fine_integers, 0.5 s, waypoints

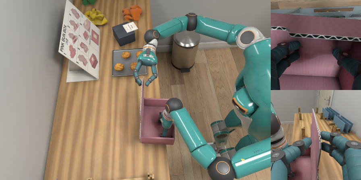R 578 -113 270, 32 92 -21, 94 -30 12, 13, tips 0 -16 145, 12 14 147, -12 14 147. L 512 9 21, 18 -4 -98, 19 98 0, 59, tips 0 39 145, 12 -36 146, -12 -38 147. Base. Camera 654 468 1115, -3 -54 -84, -99 15 -5
57785,-11287,26978,-15783,-12783,-14004,1346,0,-1630,14525,1152,1448,14669,-1151,1405,14673,51199,948,2118,2897,29482,-302,5864,0,3911,14529,1151,-3554,14582,-1152,-3771,14656,0,0,0

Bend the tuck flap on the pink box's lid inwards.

56266,-10821,26221,-13870,-16638,-16971,20,0,-866,14525,1152,452,14687,-1151,382,14683,51197,1108,773,2845,29503,183,6669,0,3881,14519,1151,-5155,14883,-1152,-3806,14659,5,8,0
